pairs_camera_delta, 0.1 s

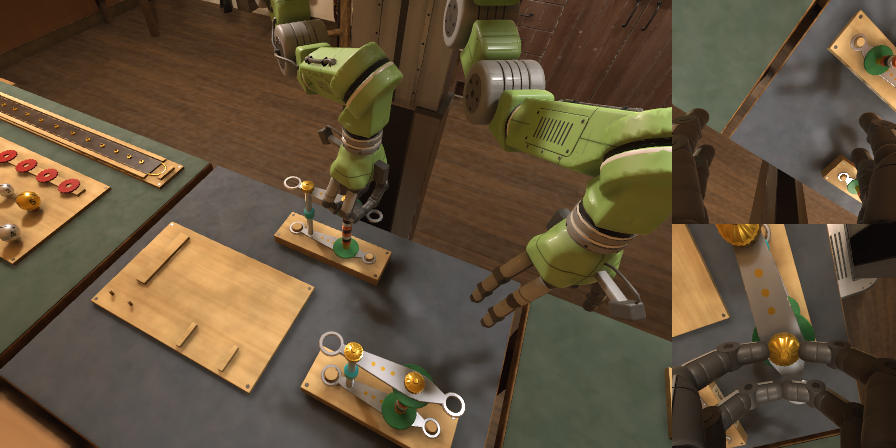R 37 -27 685, -1 64 77, 69 -55 47, 20, tips 19 -18 131, 18 18 131, -18 4 130, -18 -8 130. L 274 104 514, -1 63 77, -99 12 -11, 126, tips 18 74 147, 18 -74 147, -18 -74 147, -18 74 147. Base. Camera 1540, 1 -64 -77

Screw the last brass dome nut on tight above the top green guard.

R: position x=-10 y=+3 z=-3 rotation rx=-0.3 ry=+17.8 rz=+21.6 grip=-15 thumb thumb_x=+0 thumb_y=+7 thumb_z=-3 index index_x=+2 index_y=-10 index_z=-5 middle middle_x=+0 middle_y=-9 middle_z=-6 ring ring_x=+0 ring_y=+9 ring_z=-5 | L: position x=+0 y=+0 z=+0 rotation rx=+0.0 ry=+0.0 rz=+0.0 | base forward=+0 left=+0 turn_left=+0.0
